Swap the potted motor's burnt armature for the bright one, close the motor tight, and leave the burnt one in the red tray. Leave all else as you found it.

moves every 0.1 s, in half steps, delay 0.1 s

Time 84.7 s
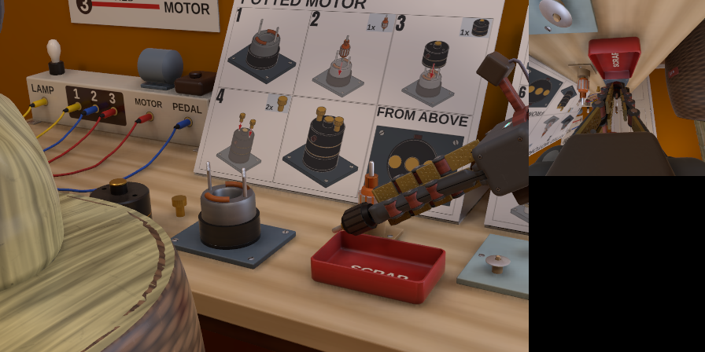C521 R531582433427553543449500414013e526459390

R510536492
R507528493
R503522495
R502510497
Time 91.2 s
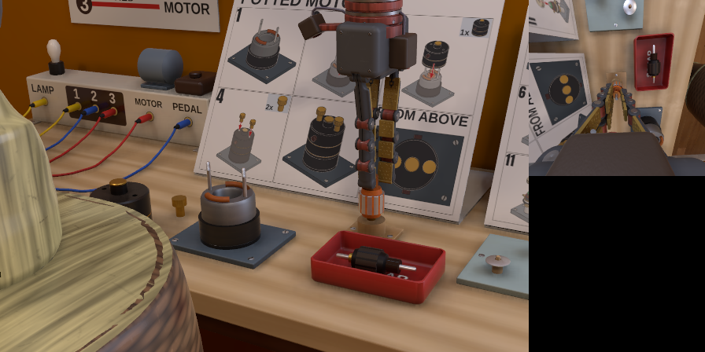C521 R529579461500600500446500416014e482429413

hold
hold
R499480497
R499460497
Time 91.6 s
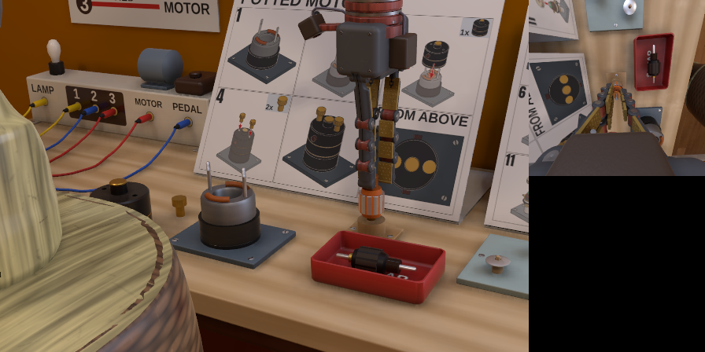C521 R529579461500600500446500416014e481429413

R498434499
R497418498
R490398500
R476394500500500500500
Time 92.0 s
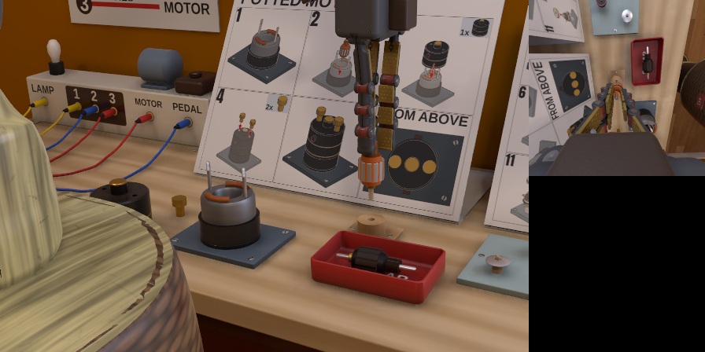C521 R528564461500600500446500416013e475422406

R443412502
R410444501
R386474499
R380490502
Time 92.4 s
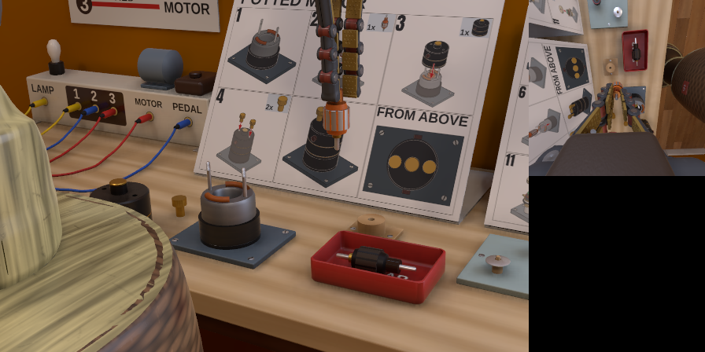C521 R512551461501600500446501416013e462414398

R378498501
R385500501
R403512499
R429528497
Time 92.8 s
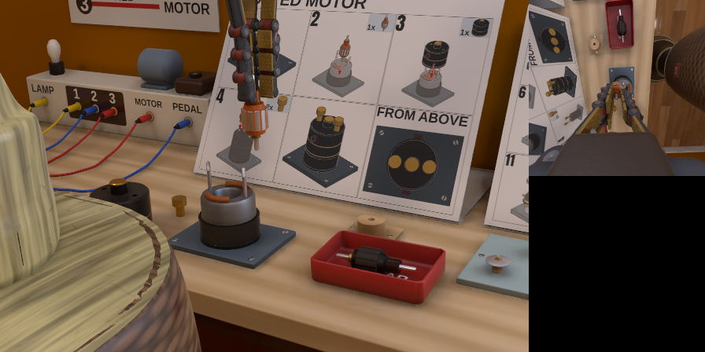C521 R490552462501600500446501416013e452412394

R462548498
R488560499
R499562497
R501552496
